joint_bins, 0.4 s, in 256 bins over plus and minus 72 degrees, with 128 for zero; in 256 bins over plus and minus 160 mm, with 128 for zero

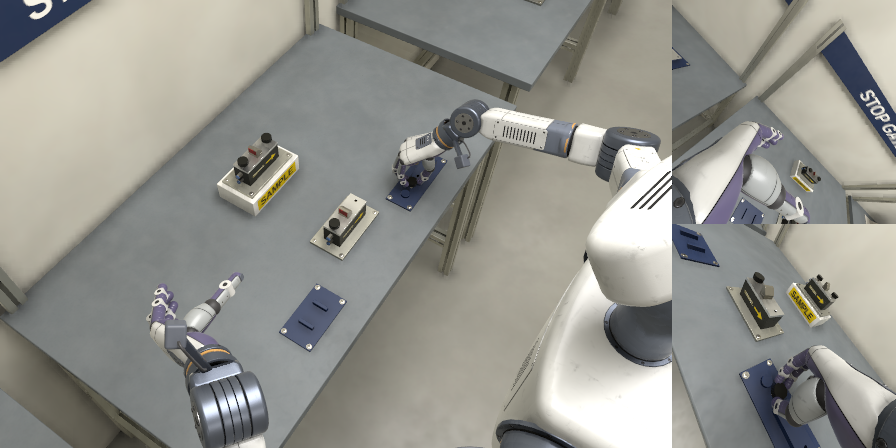R joints 16 60 -25 79 85 -47 -39, 530 -456 41, 0 0 -100, 87 50 0, 17, tips 15 30 124, 24 62 126, 6 62 125, -10 40 62, -21 40 56. L joints 35 41 -7 127 54 -78 114, 554 182 442, 40 -88 -25, -79 -47 39, 96, tips 15 12 123, 21 -106 124, 4 -106 125, -13 -107 122, -28 -104 102. Torso joints 834. Camera 168 422 1175, 32 -48 -82, -84 -55 0

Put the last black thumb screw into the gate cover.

143 123 125 125 134 108 108 7 128 128 128 128 127 128 128 128 128 128 128 127 128 128 127 128 128 128 128 128 128 128 255 128 128 128 128 128 128 128 128 128 128 128 128 128 128 128 128
